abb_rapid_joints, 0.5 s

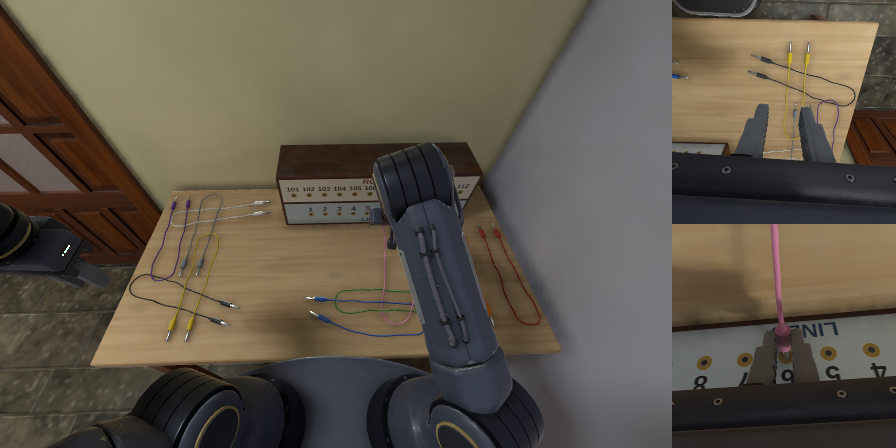R joints -32 63 -43 95 -98 -13 112, 605 -155 70, 50 2 -87, -3 100 0, 13. L joints -17 -28 -24 109 -30 89 -10, 239 390 383, 10 -1 -99, 4 100 0, 29. Torso joints 587. Base. Head 0 52. Camera 47 2 773, 61 0 -79, 0 -100 0
T_ROB_R: MoveAbsJ [-32.0,63.4,-43.2,95.3,-97.9,-13.0,112.4], vmax, fine, tool0;
T_ROB_R: g_MoveTo 12.7;
T_ROB_L: MoveAbsJ [-17.2,-28.5,-24.2,109.1,-30.3,88.7,-10.0], vmax, fine, tool0;
T_ROB_L: g_MoveTo 28.7;
Set_torso [586.7];
Set_base [0.0,0.0,0.0];
Set_head [0.1,52.1];

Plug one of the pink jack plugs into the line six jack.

T_ROB_R: MoveAbsJ [-33.0,66.4,-46.6,91.7,-101.6,-16.4,118.8], vmax, fine, tool0;
T_ROB_R: g_MoveTo 0.0;
T_ROB_L: MoveAbsJ [-17.3,-28.4,-24.2,109.1,-30.2,88.7,-10.0], vmax, fine, tool0;
Set_base [0.1,0.0,0.0];
